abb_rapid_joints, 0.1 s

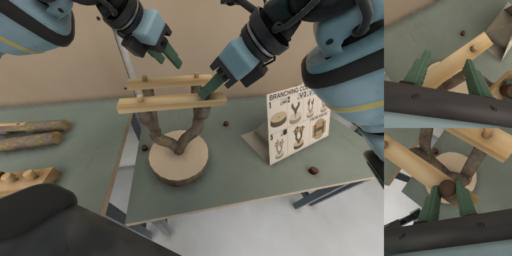R joints 118 7 -48 96 -99 95 9, 489 80 360, 17 58 -80, 96 -27 1, 26. L joints 146 53 -79 113 -95 81 45, 552 209 394, 65 -21 -73, -31 -95 0, 54. Torso joints 317. Base. Head 19 44. Camera 218 26 502, 68 24 -69, 33 -94 0
T_ROB_R: MoveAbsJ [118.3,6.9,-48.5,95.8,-98.7,94.5,9.1], vmax, fine, tool0;
T_ROB_R: g_MoveTo 25.7;
T_ROB_L: MoveAbsJ [146.5,53.3,-79.0,113.5,-95.0,80.7,45.2], vmax, fine, tool0;
T_ROB_L: g_MoveTo 54.2;
Set_torso [317.1];
Set_base [0.0,0.0,0.0];
Set_head [19.1,44.0];

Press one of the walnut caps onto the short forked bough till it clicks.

T_ROB_R: MoveAbsJ [118.9,6.6,-48.7,95.3,-98.5,94.9,9.1], vmax, fine, tool0;
T_ROB_R: g_MoveTo 0.1;
T_ROB_L: MoveAbsJ [146.5,53.2,-78.9,113.5,-95.0,80.7,45.3], vmax, fine, tool0;
